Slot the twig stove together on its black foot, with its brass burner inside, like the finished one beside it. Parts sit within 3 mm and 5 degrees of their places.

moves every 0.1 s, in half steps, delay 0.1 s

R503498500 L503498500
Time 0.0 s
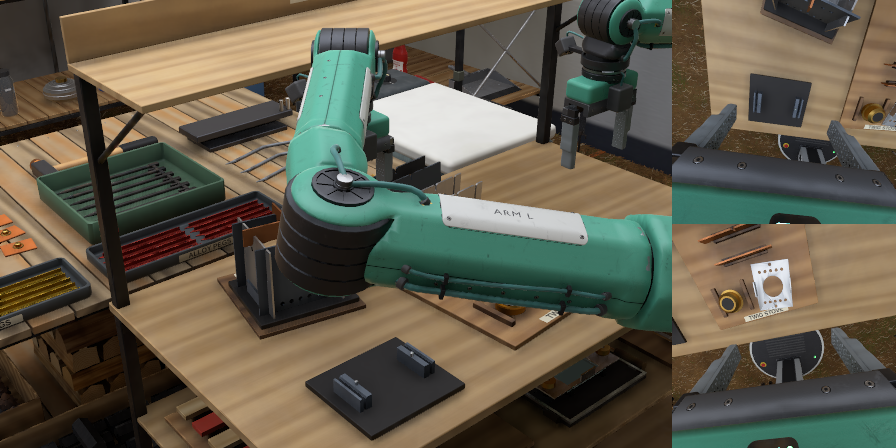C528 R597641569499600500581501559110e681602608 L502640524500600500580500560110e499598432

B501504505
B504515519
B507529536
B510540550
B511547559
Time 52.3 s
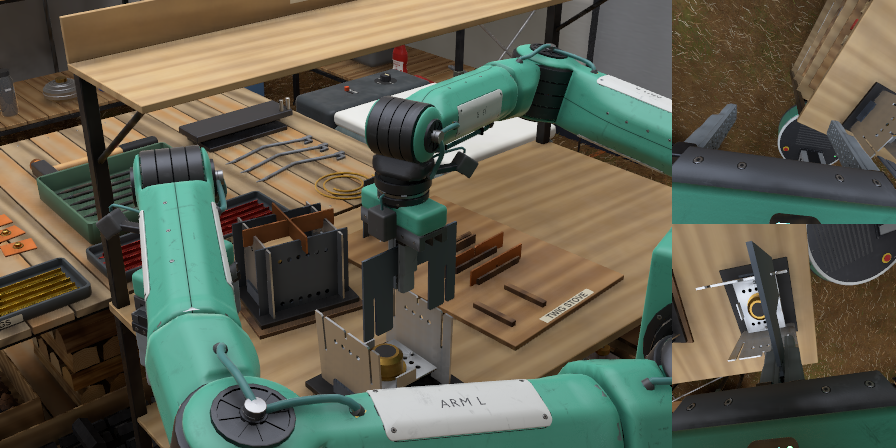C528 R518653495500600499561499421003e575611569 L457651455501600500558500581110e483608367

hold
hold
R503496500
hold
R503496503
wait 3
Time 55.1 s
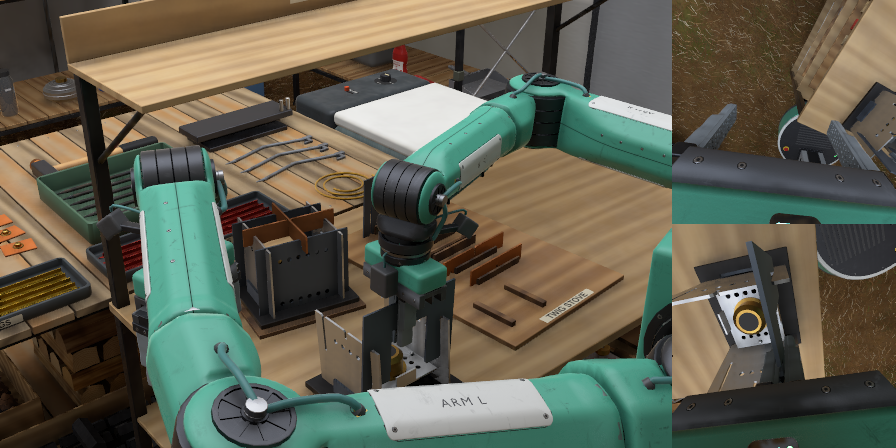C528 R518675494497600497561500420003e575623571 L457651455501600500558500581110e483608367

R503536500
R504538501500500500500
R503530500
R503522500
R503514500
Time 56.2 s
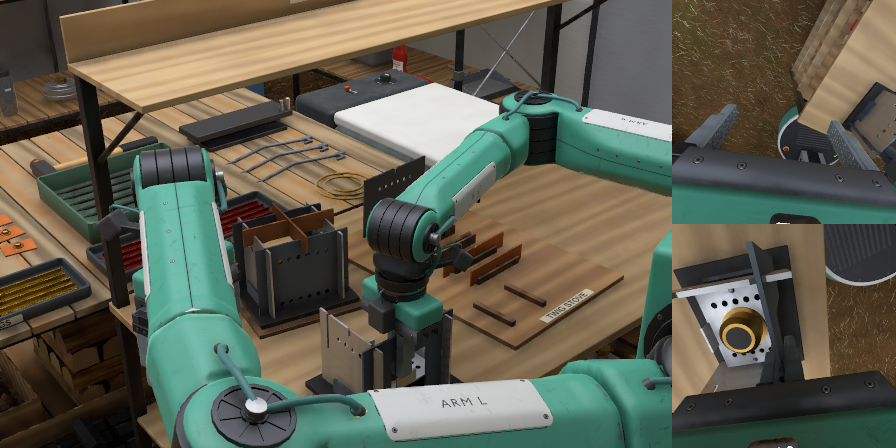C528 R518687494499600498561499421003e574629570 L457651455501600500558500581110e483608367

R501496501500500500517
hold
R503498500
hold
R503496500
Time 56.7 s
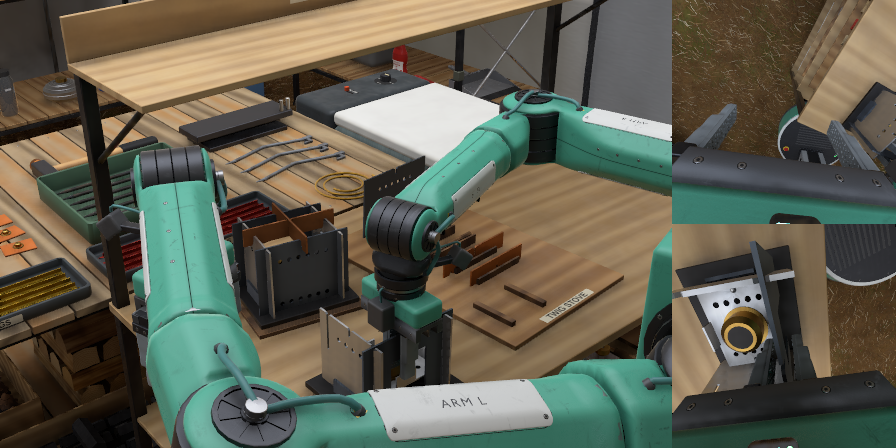C528 R518686495499600498561499421020e574629570 L457651455501600500558500581110e483608367

R503478500
R503456500
R503436500
R501424501
R503430503
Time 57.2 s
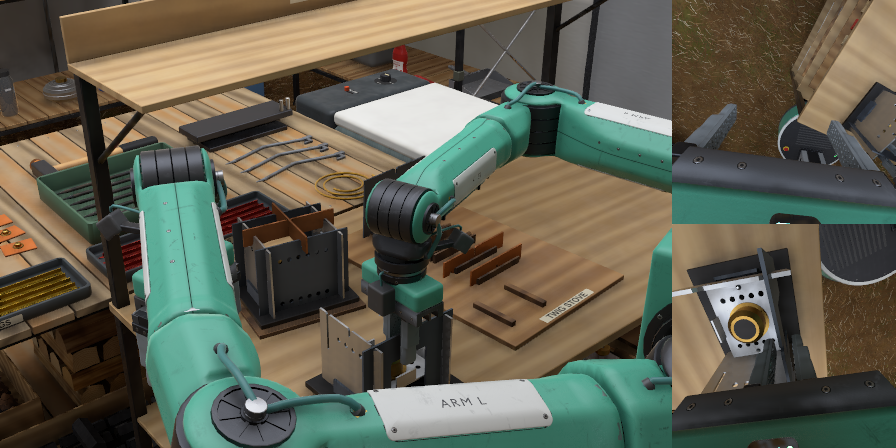C528 R518678494499600499561499421020e574624570 L457651455501600500558500581110e483608367

R504444507
R503456523
R503462542500498500510
R505470569
R506478589
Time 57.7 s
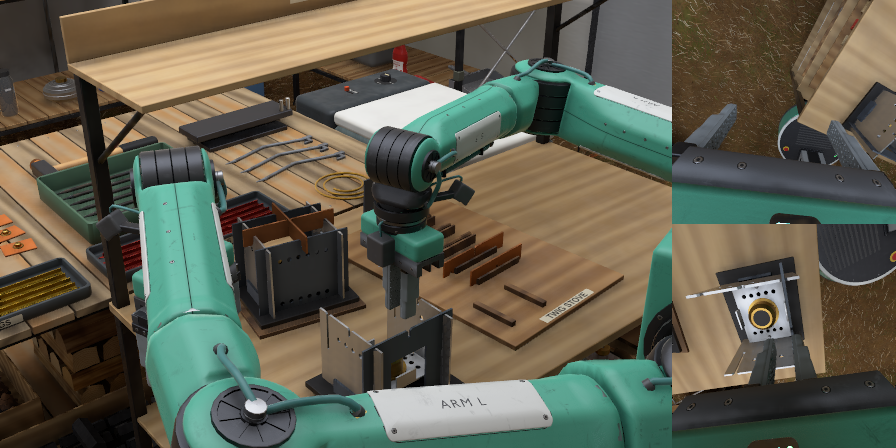C528 R518663500499600499561499421021e577617572 L457651455501600500558500581110e483608367

R507490599500498500500
R506498603
R502506602
R500512600501498501500
R500516600
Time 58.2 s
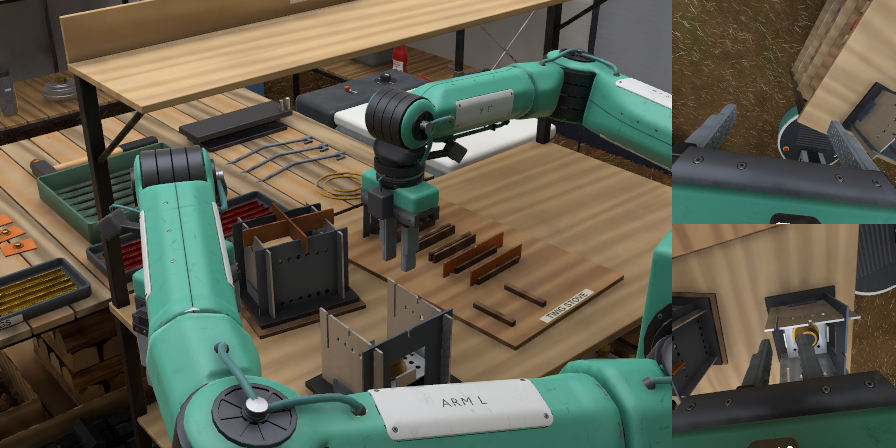C528 R519661526499600498562499422030e592618585 L457651455501600500558500581110e483608367

R497520600
R496524599500498500500
R493528596e529514517
R490530596e521514512
R489530598500498500500e514512508
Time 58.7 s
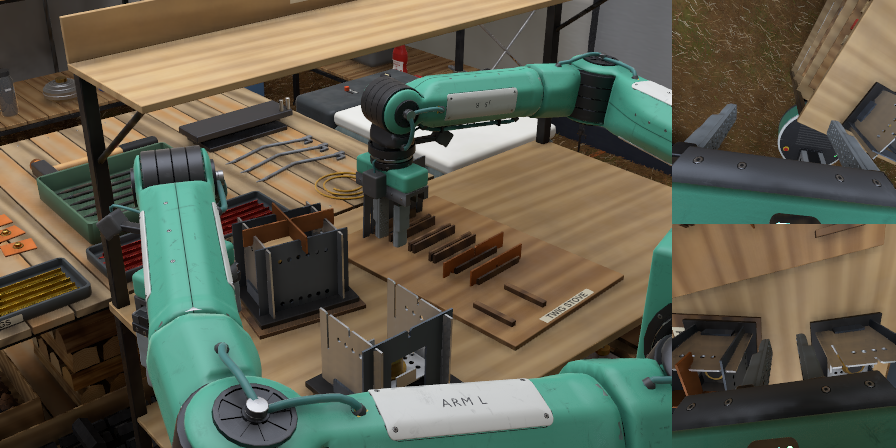C528 R517668554499600498564499423030e603622592 L457651455501600500558500581110e483608367

R486530598e511514505
R484530596501498501500
R480528595
R479528594501498501500
R476528594
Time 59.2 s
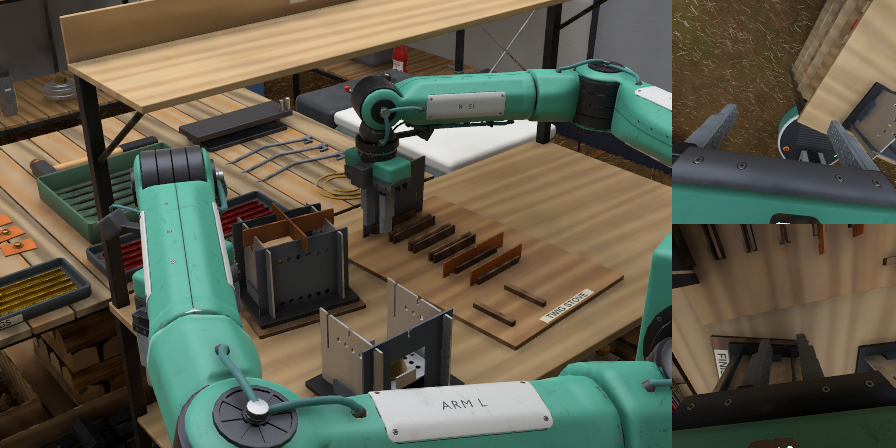C528 R512676581499600498565499424030e606626593 L457651455500600500558500581110e483609367

R475524592501498501500
R474522587
R477520578500498500500
R481514560
R488508538
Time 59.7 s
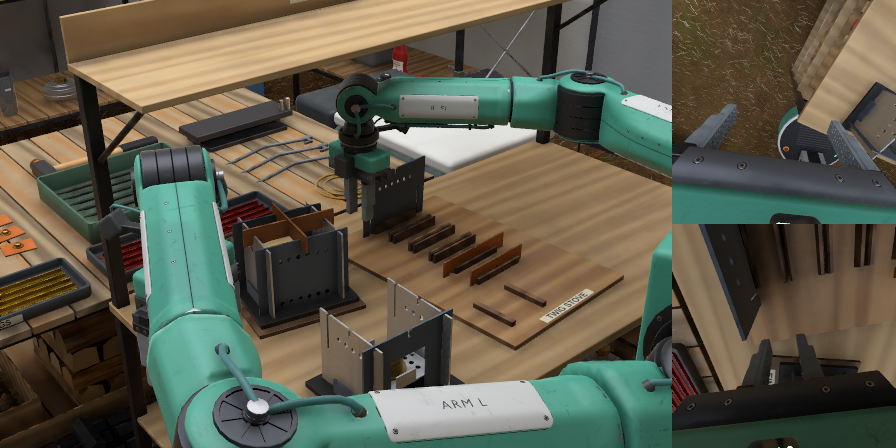C528 R506684606499600498566499425030e598629589 L457651456500600500558500581110e483609367

R495502517
hold
hold
hold
hold
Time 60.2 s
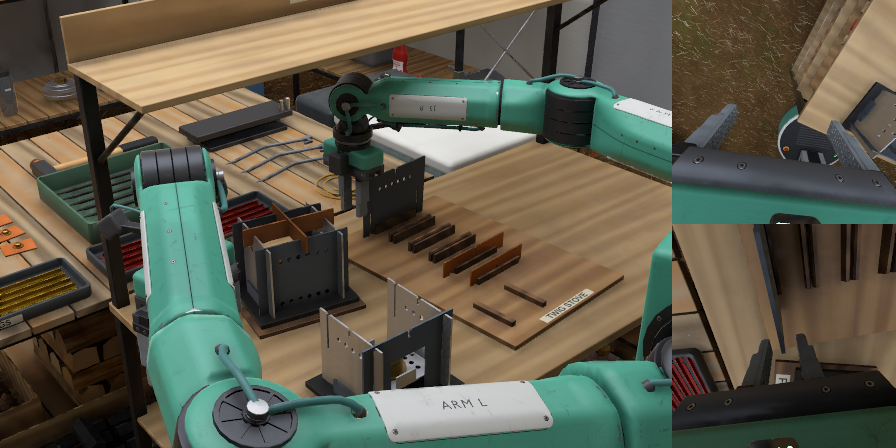C528 R504685611499600498567500425030e595630587 L457651455501600500558500581110e483609367

hold
hold
R501498499
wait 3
R510498507503498500500 Le497490506
R519498515
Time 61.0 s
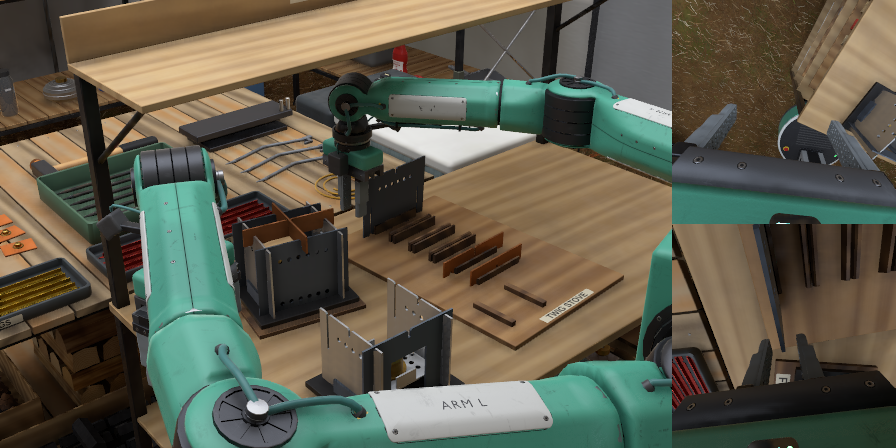C528 R504685612499600499567500425030e595630587 L457651455501600500558500581110e483609367

R534502528
R547506537
R554506547
R556506549
R546504539
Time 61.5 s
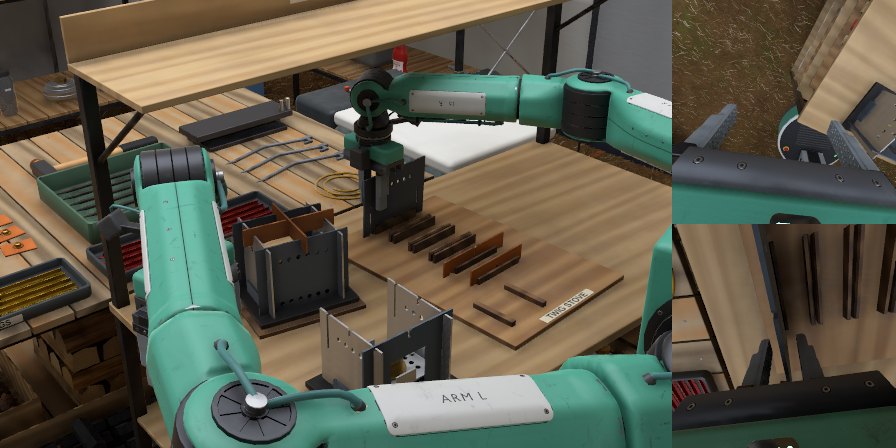C528 R514686621499600500567501426030e603629592 L457651456501600500558500581110e483608367

R533502526
R516500512
hold
R501498499
R503498497500500500470
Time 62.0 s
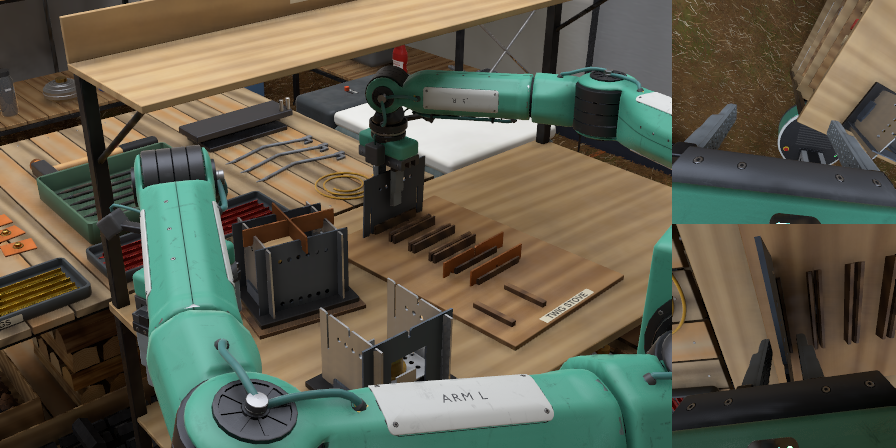C528 R520687627499600500567501426030e609630595 L457651455501600500558500581110e483608367

hold
hold
hold
R503496500
R503486500
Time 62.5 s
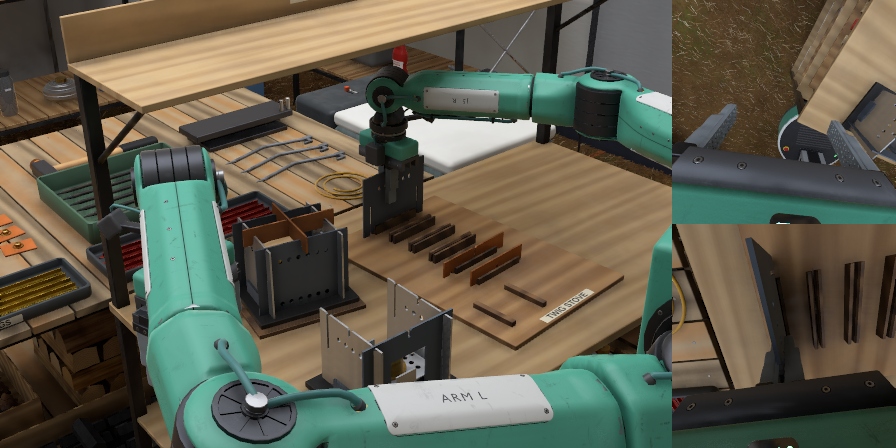C528 R520687626499600500567501426003e609630595 L457651456501600500558500581110e483608367

R503472500
R501462499
R503460497
R503472497
hold
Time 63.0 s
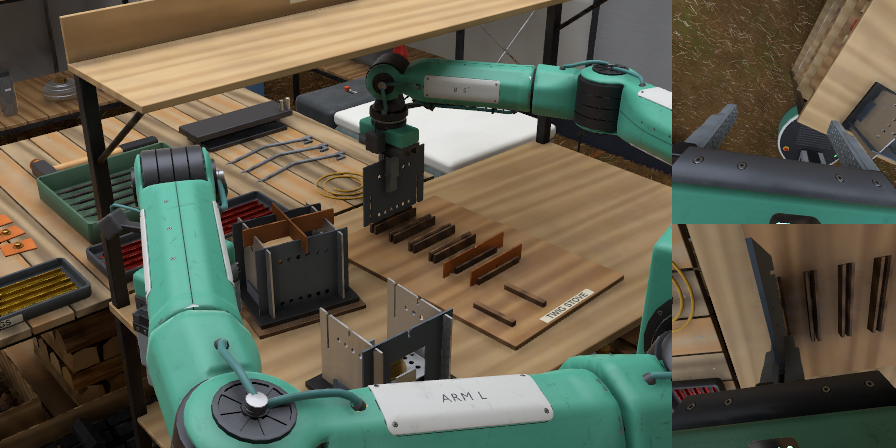C528 R520680627499600500567501426003e609627595 L457651456500600500558500581110e483608367

hold
hold
hold
R507492479
R509490456
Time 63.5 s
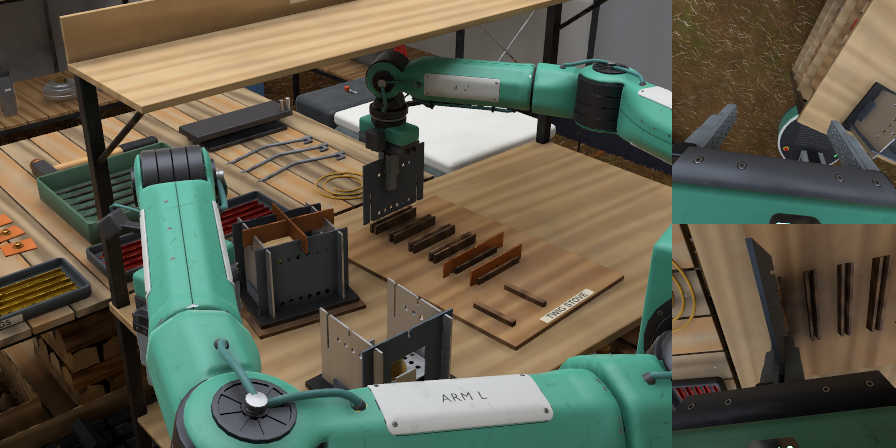C528 R520680626499600499567500426003e609627595 L457651456501600500558500581110e483608367

R512488433
R514486416
R516484404
R515482398
R513482398
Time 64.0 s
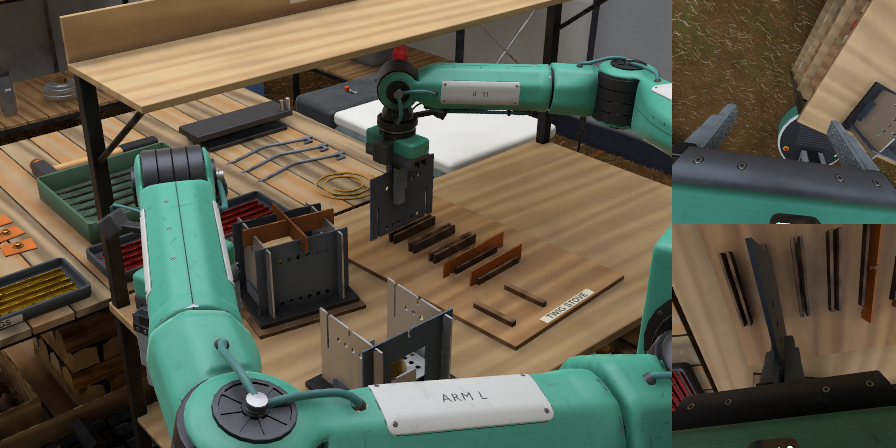C528 R523678605499600500567501426003e617626598 L457651456501600500558500581110e483608367

R508480397
R503476397
R500472397
R494468400e467480488
R489464403500502500500
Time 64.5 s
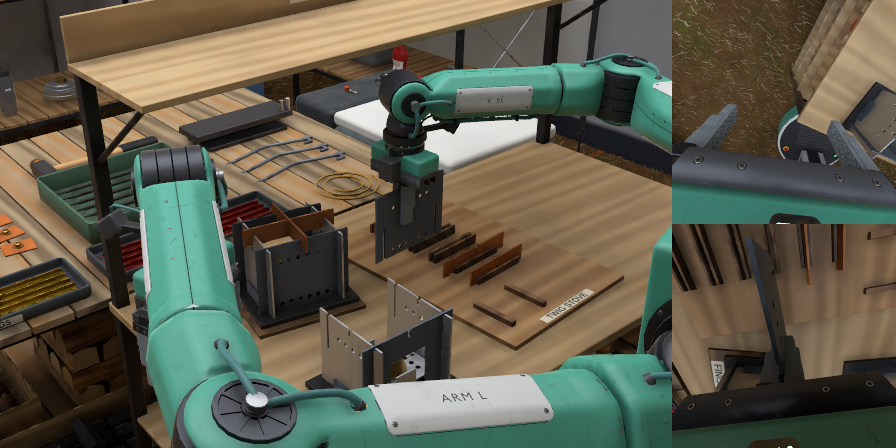C528 R524673577499600500567500426003e617625598 L457651456501600500558500581110e483608367

R482458404
R476454407500502500500
R473452410
R470452413500502500500
R468452416500504500500
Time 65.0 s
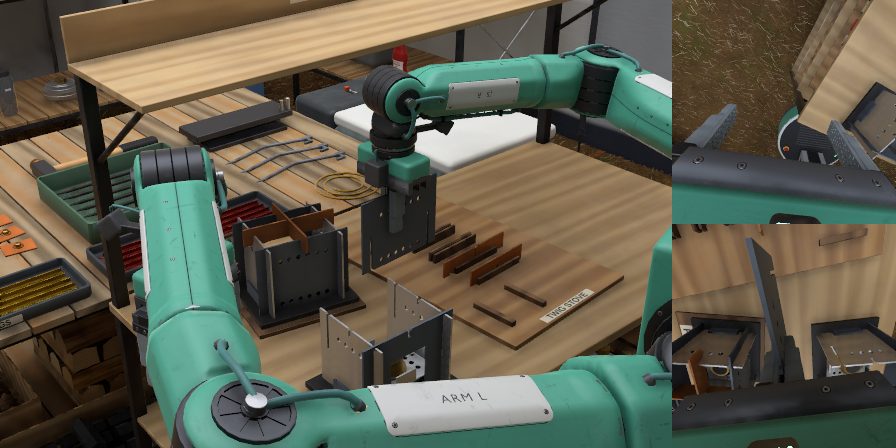C528 R517662551499600500566500425003e604619592 L457651455501600500558500581110e483608367

R466456414500504500500
R466462411500504500500
R465472410500504500500
R468482413500504500500
R473494421501504501500
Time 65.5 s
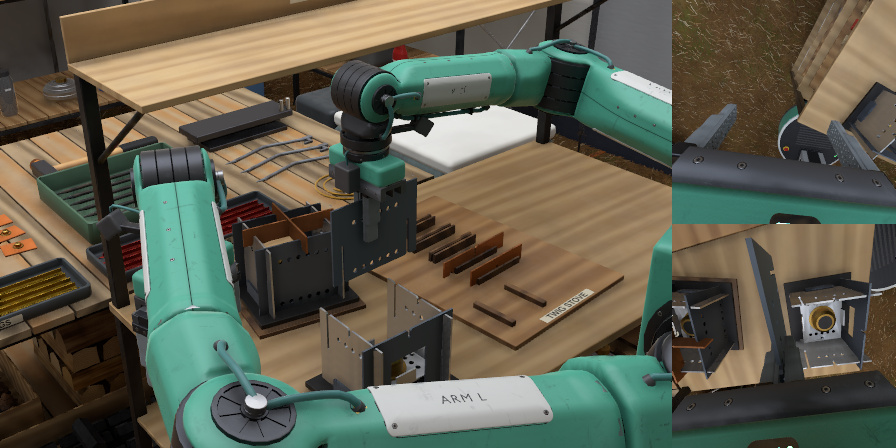C528 R507653527500600500563500422003e586612579 L457651455501600500558500581110e483608367

R484502439
R491504461500502500500
R498502482
hold
hold
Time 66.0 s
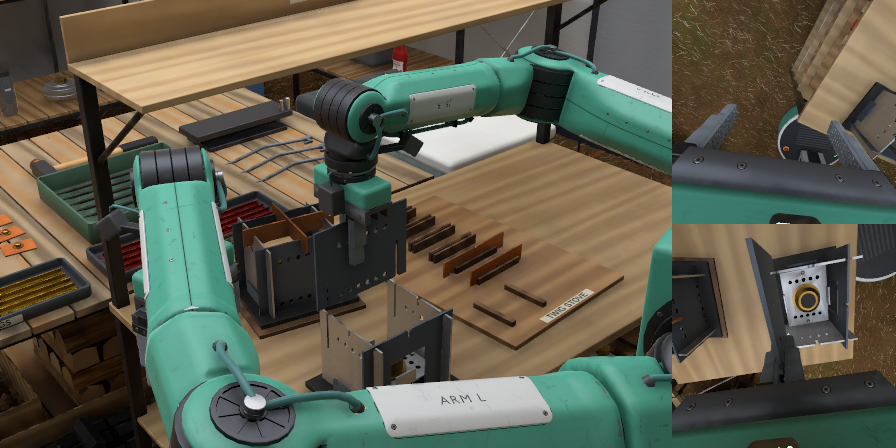C528 R503654515500600500561500421003e577612571 L457651455501600500558500581110e483608367

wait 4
R504496501
hold
hold
hold
R503500500
R501506499499500501500
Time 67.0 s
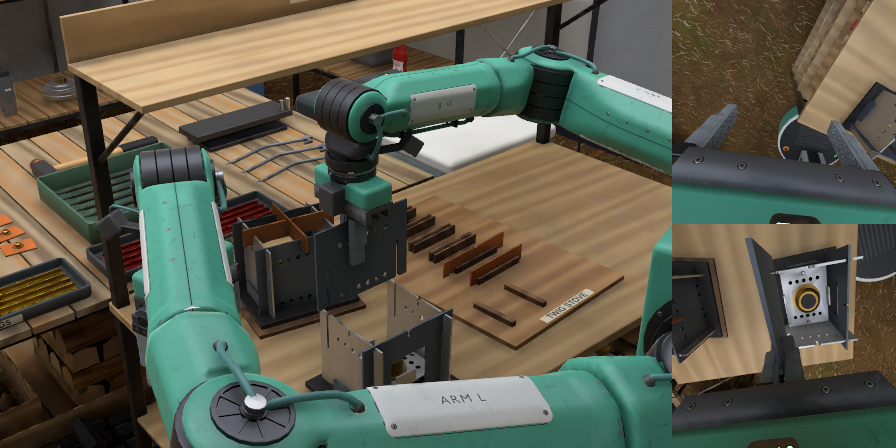C528 R503654515500600500561500421003e577612571 L457651455501600500558500581110e483608367

R503512497
R503516500
R503524500
R503534500
R503538500
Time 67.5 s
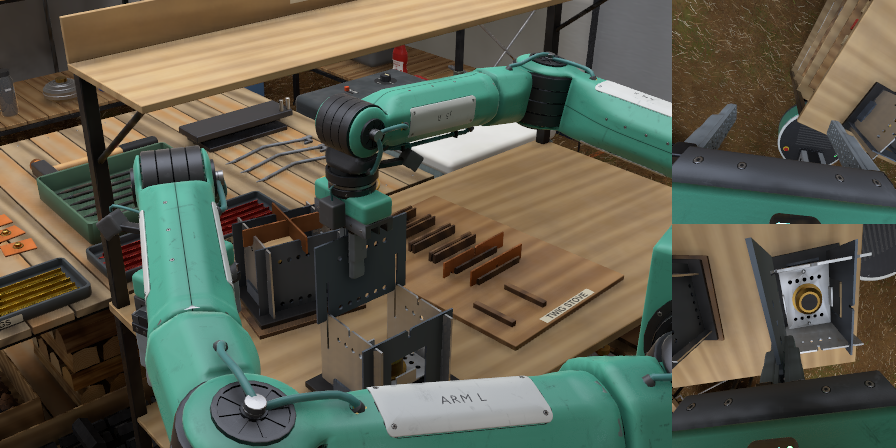C528 R503660514499600499561500421003e577615572 L457651455501600500558500581110e483608367

R503540500
R503534500
R503526500
R503522500
R503522500
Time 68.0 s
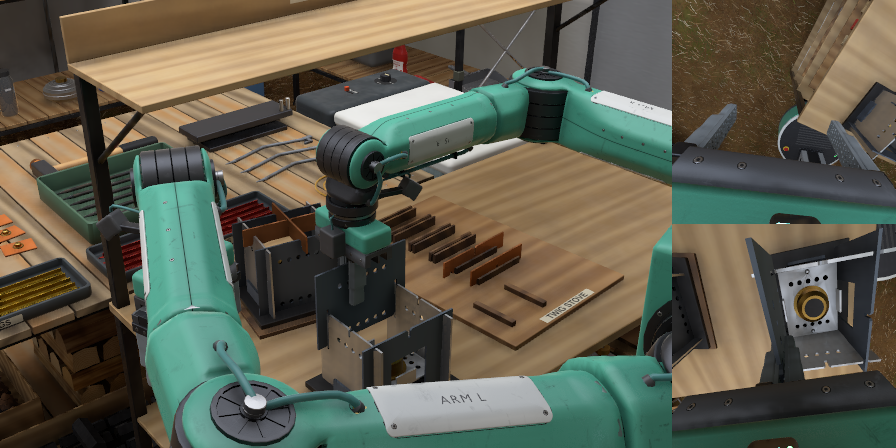C528 R502671514499600499561500421003e577621572 L457651455501600500558500581110e483608367

R503528500
R503536500
R504540501
R504536501
R503528500
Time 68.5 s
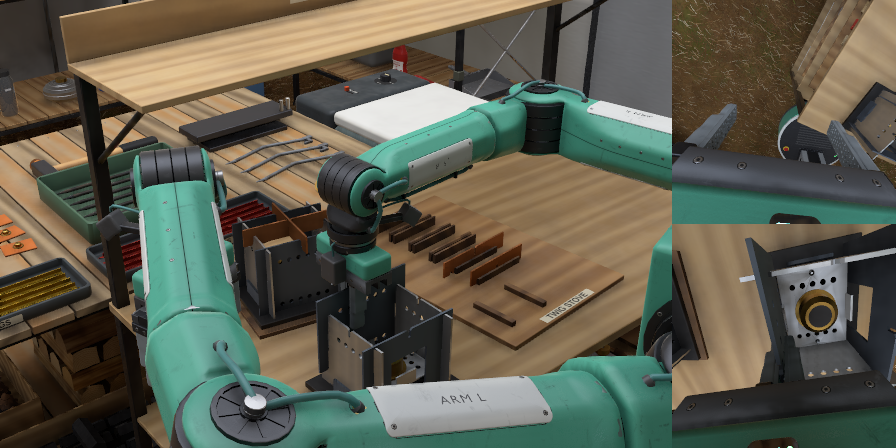C528 R502681514499600499561500421003e577626572 L457651455501600500558500581110e483608367

R503520500
R503512500e497502497
R503508500
R503502500
hold
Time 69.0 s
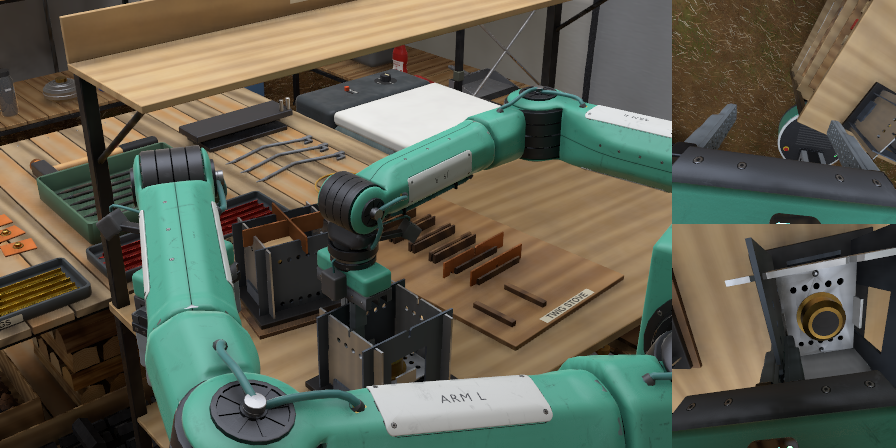C528 R502687514499600499561500421003e577628572 L457651455501600500558500581110e483607367

hold
R503500500500500500517
hold
hold
hold
R503486500
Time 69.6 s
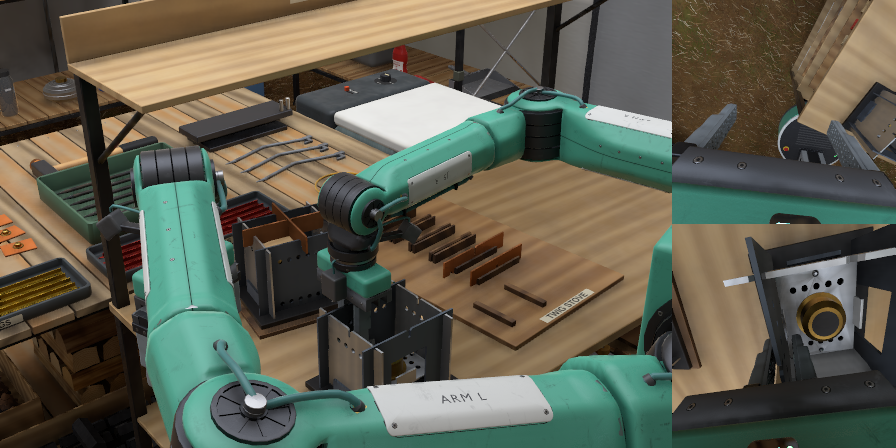C528 R502687514499600499561500421020e576629572 L457651455501600500558500581110e483607367

R503468500
R503446500
R503426500
R503422503
R503434503
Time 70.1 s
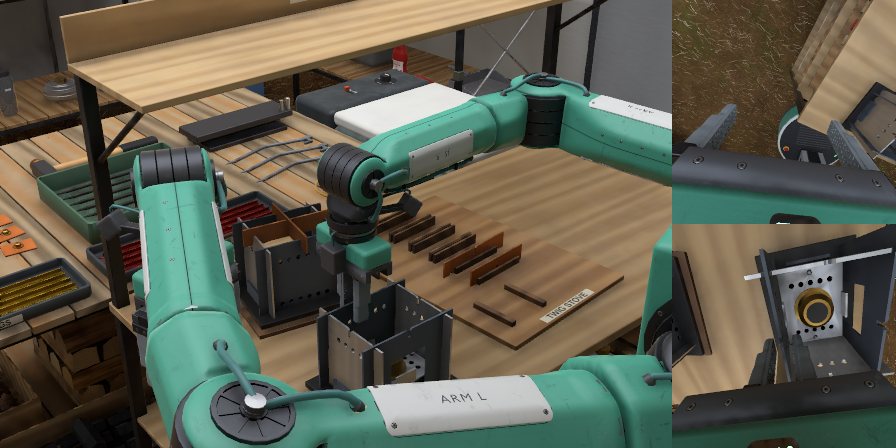C528 R502674514499600499561500421020e577623572 L457651455501600500558500581110e483607367

R509448508
R516458521
R529466542500498500510
R543476562
R553486574500498500500
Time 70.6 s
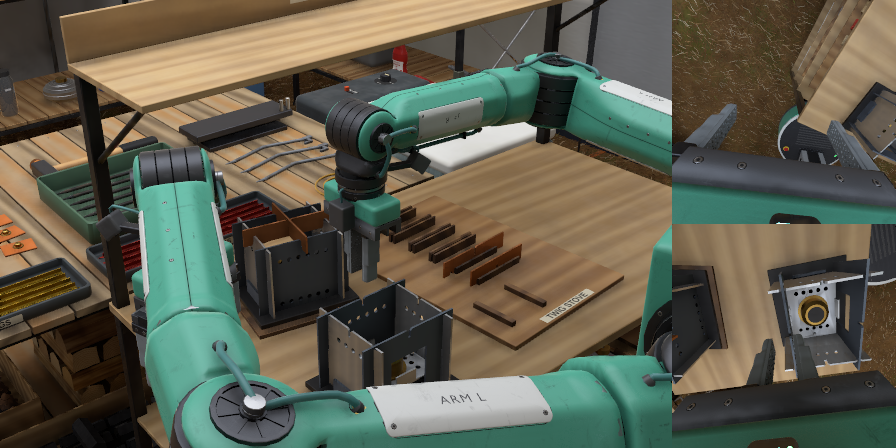C528 R507662521499600499562500421030e581616576 L457651455501600500558500581110e483607367

R558498581
R558510584500498500500
R556520583500496500500
R558528581
R556534580500498500500
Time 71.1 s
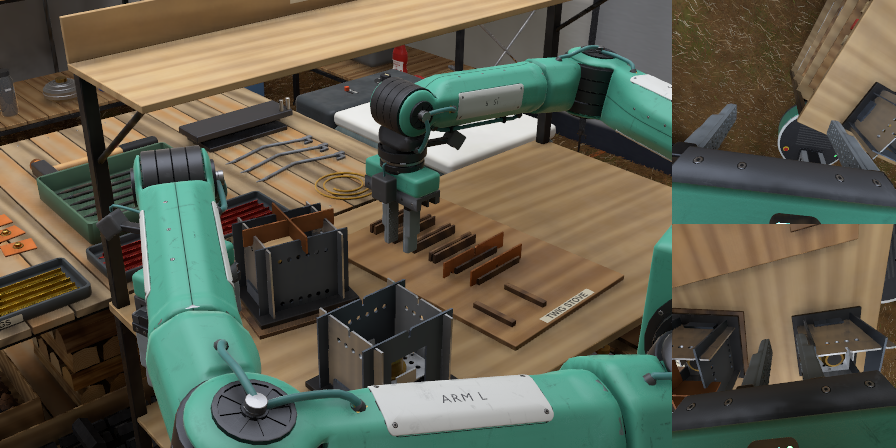C528 R522664543498600499564500423030e600619590 L457651455501600500558500581110e483607367

R553538577
R553544574500498500500e571518527
R552544576
R553544577500498500500
R553544574
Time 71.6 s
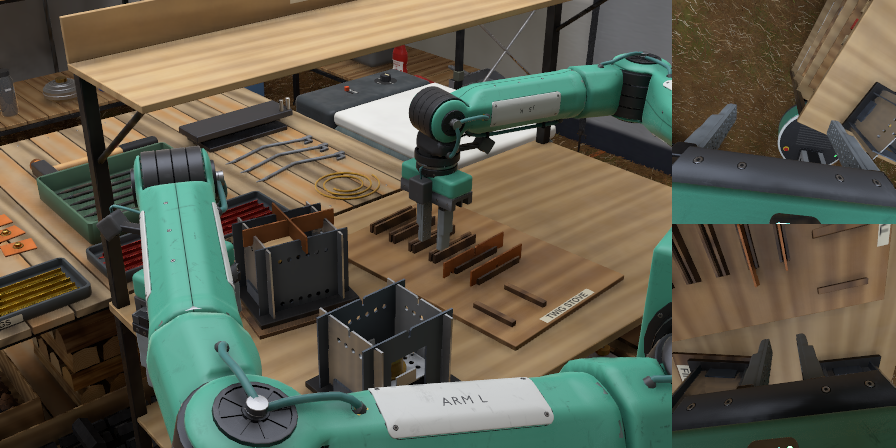C528 R536676565498600499565501424030e622624599 L457651455501600500558500581110e483608367

R553546574500498500500
R549542573500496500500
R546538567
R540530556
R530522541
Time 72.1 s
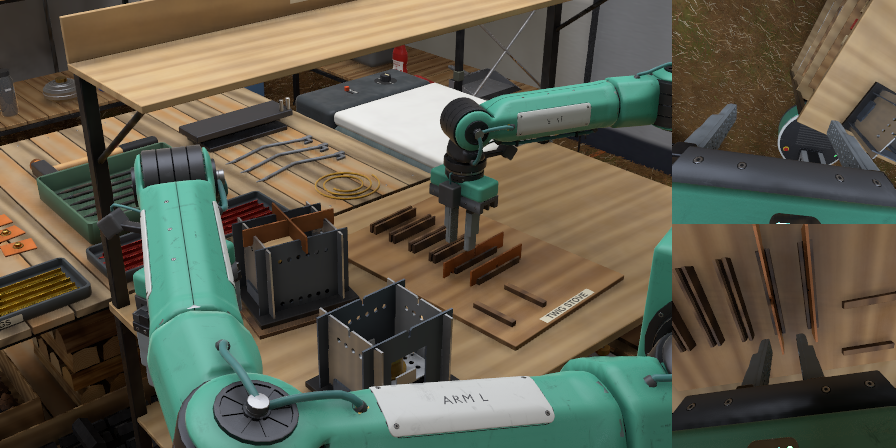C528 R550688584498600499567500425030e641630602 L457651456500600500558500581110e483608367

R517512522
hold
R503498500
R501498499
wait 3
R499498499
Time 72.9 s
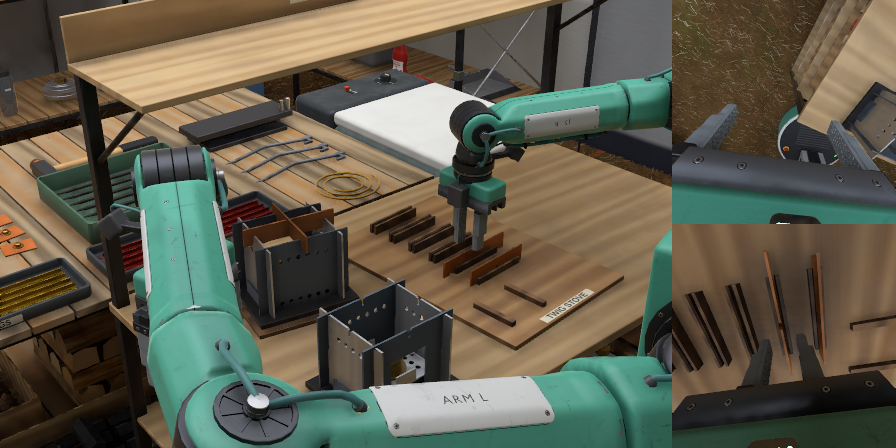C528 R553691589498600499567500425030e647632603 L457651456500600500558500581110e483608367

hold
hold
hold
R503506497500498500500
R504516499
R503528500e493506499
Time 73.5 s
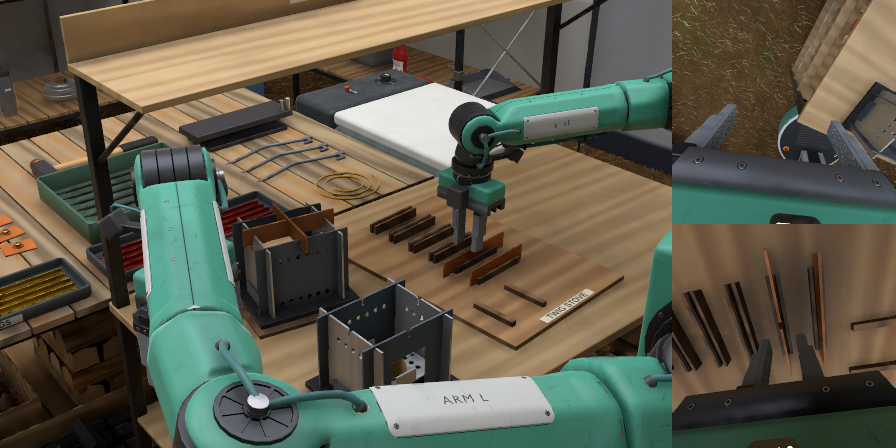C528 R553692589498600499567500426030e646632603 L457651456500600500558500581110e483608367

R500532500e490506499
R501520499
hold
R501496499
R501498499501500501470
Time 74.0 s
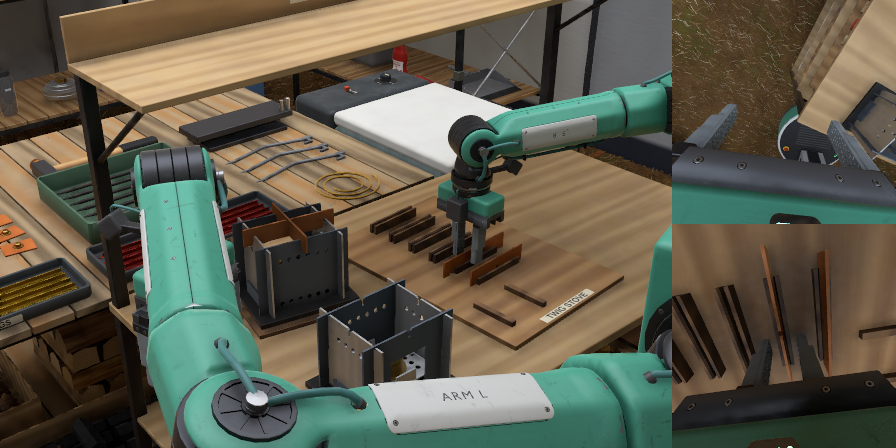C528 R553697589498600499567500426030e646633602 L457651456501600500558500581110e483607367

hold
hold
hold
R501496499
R501486499
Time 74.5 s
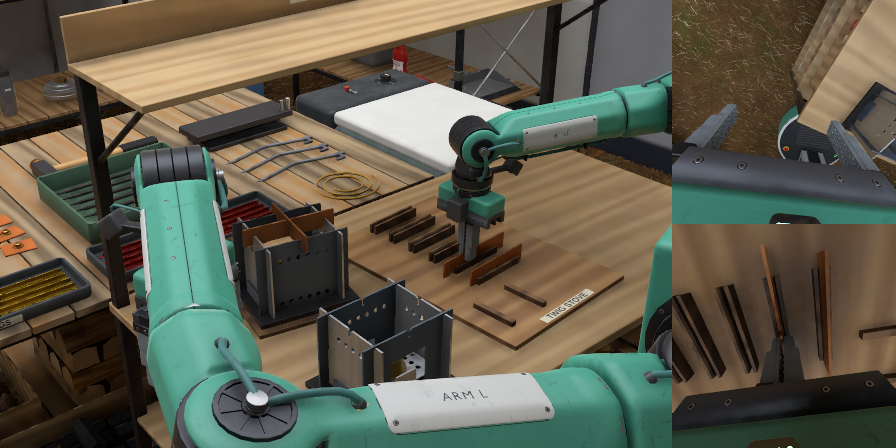C528 R553697589498600499567501426002e646633602 L457651456500600500558500581110e483607367

R501474499
R503468500
R503470500
R501480499
hold
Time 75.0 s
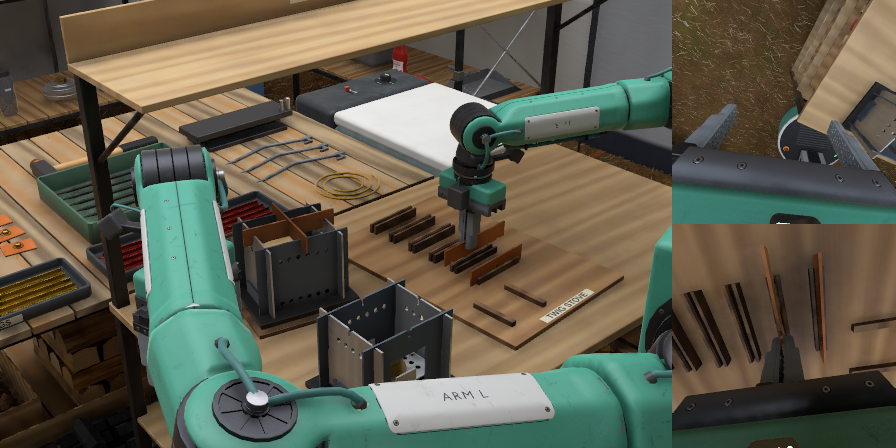C528 R553691589498600499567501426002e647631603 L457651456500600500558500581110e483607367

hold
hold
R494486483
R485474463
R474460444
R468450430501502499500
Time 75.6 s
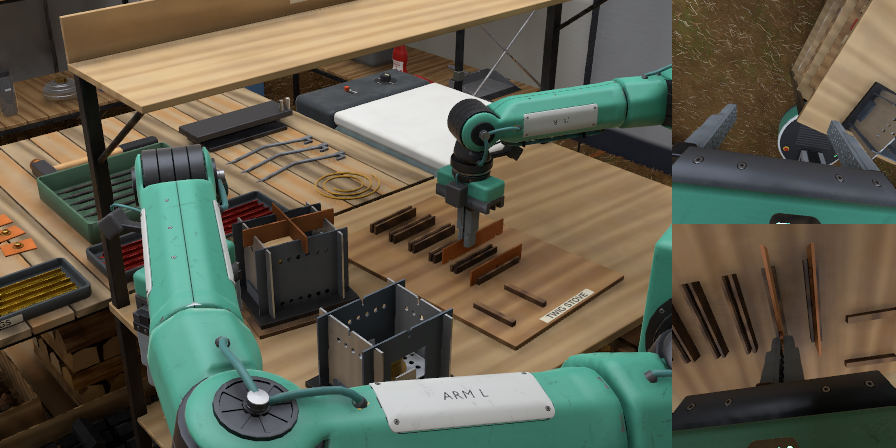C528 R551688585498600499567501426002e644630603 L457651456500600500558500581110e483607367

R463444420
R462442416499502499500e432474490 Le499502504
R462444416e428468486
R461446414500502500500
R461450414500504500500
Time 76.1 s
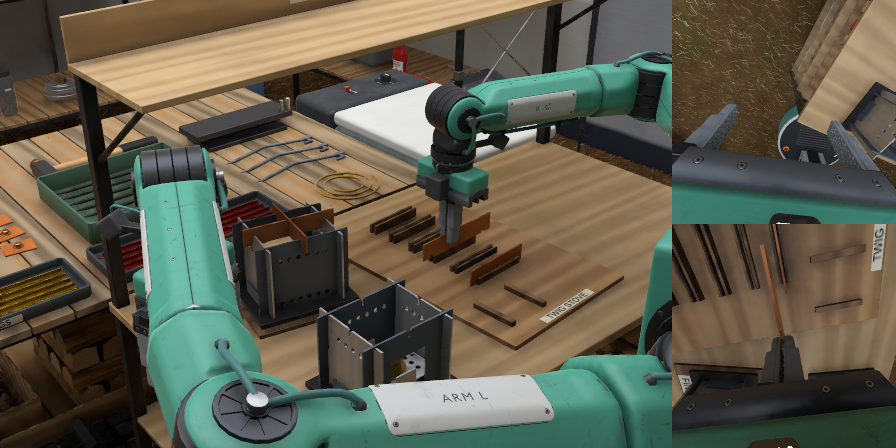C528 R541674564499600499566500425002e627624600 L457651456500600500558500581110e483608367

R460452411
R458460412499502501500
R456466410499502501500
R456474407500504500500
R455484406
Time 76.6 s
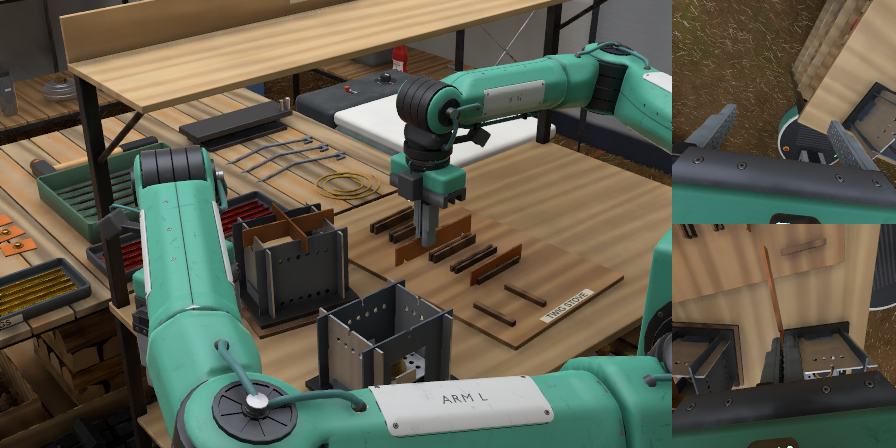C528 R528662539499600499564500423002e605618593 L457651455500600500558500581110e483608367

R452492406500502500500
R452500409499502501500
R456508413499502501500e430494443
R459512421e437500444
R469510440500502503500e453506457
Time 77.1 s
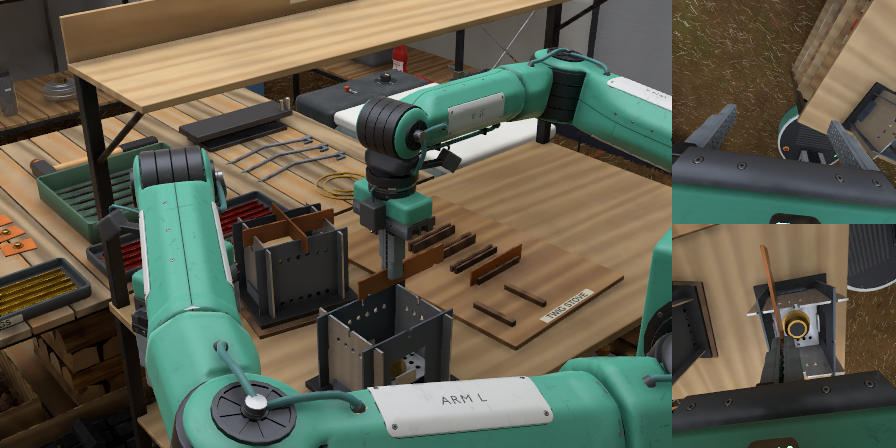C528 R515661513500600499562499422002e583615578 L457651455501600500558500581110e483607367

R481510459e470508471
R493504482e484500482
R500500497500500500500e494504494
Re499500499
hold
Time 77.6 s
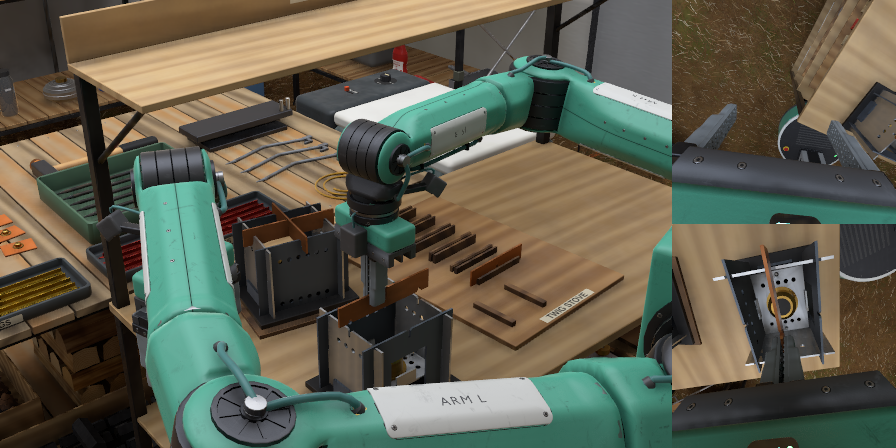C528 R509664504499600499561500421002e576616571 L457651455501600500558500581110e483607367

hold
R503496500
hold
R504496501
R506496503
hold
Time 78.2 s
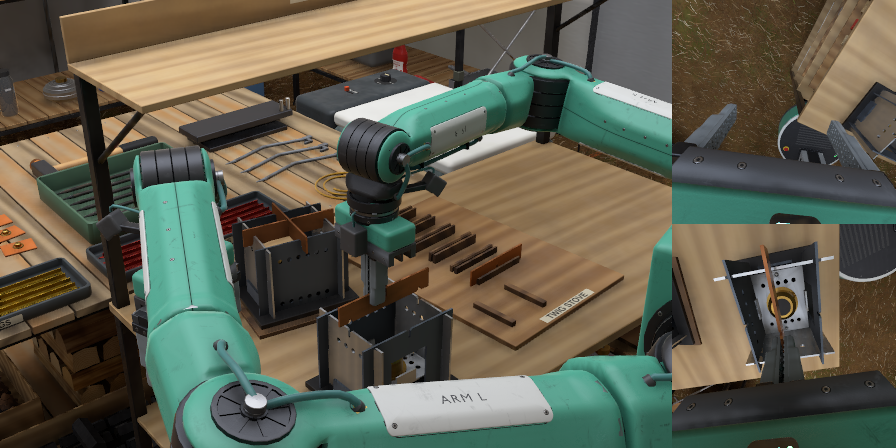C528 R509664504499600499561500421002e576615571 L457651455501600500558500581110e483607367

hold
hold
R501506499
R503514497500502500500
R503518497
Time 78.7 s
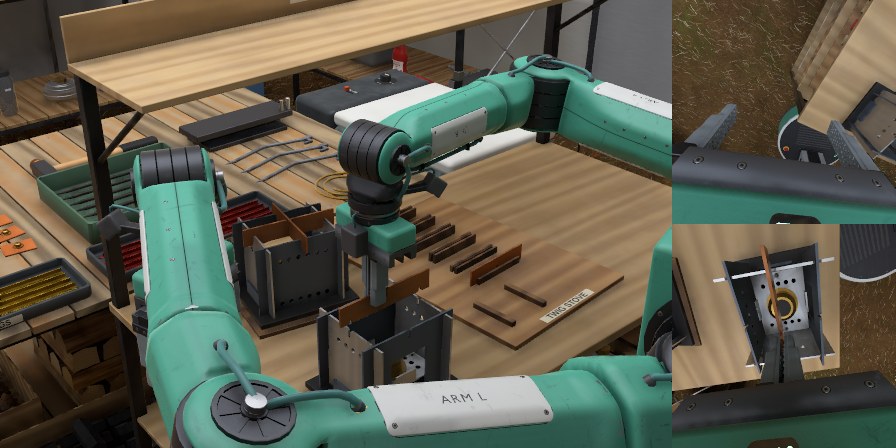C528 R510665504499600499561500421002e576616571 L457651455501600500558500581110e483607367

R503516500
R503516500
R503516500
R503516500
R503514500
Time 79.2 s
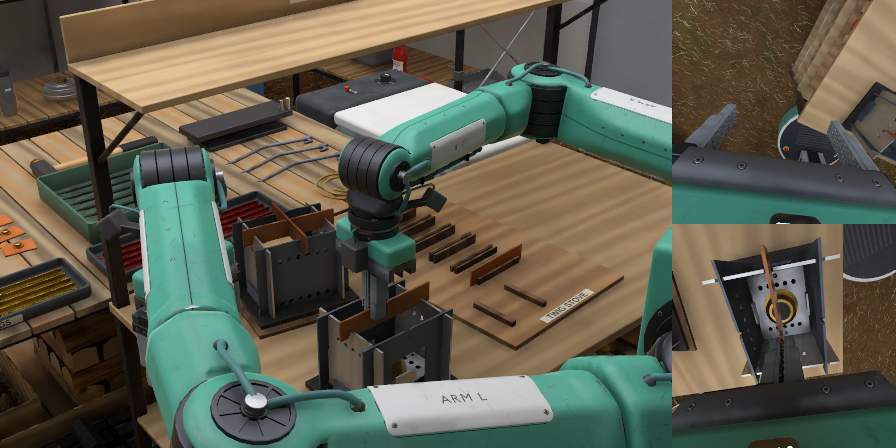C528 R510670504499600499561500421002e576618571 L457651455501600500558500581110e483607367

hold
hold
hold
R503502500500500500518
hold
hold
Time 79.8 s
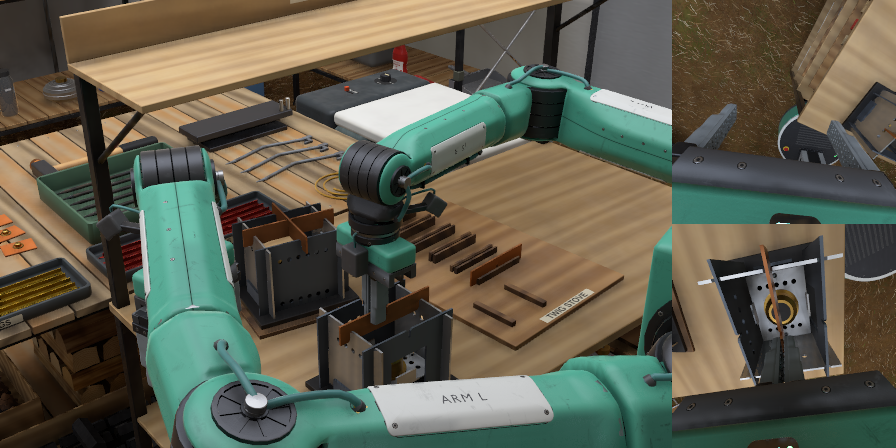C528 R510671504499600499561500421012e576619571 L457651455501600500558500581110e483607367

hold
R503486500
R503466500
R504454504
R509452508
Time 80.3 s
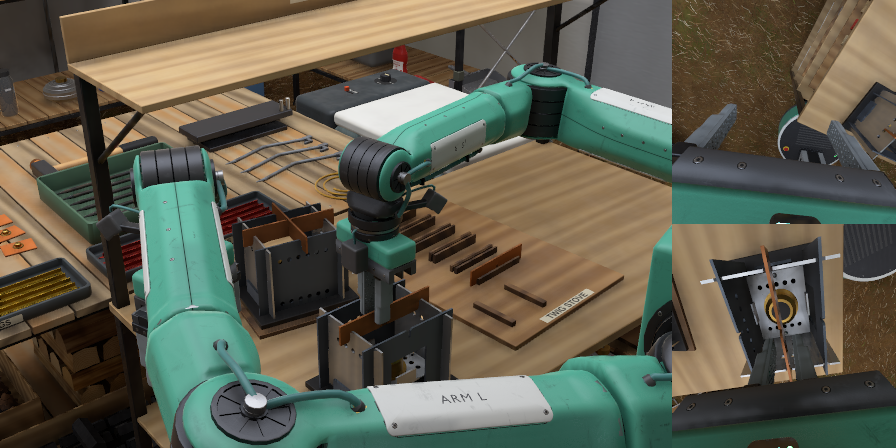C528 R510669504499600499561500421020e576618571 L457651455501600500558500581110e483607367

R519458524500498500500
R532466545
R545476566500498500510
R556488583500498500500
R562504588500498500500
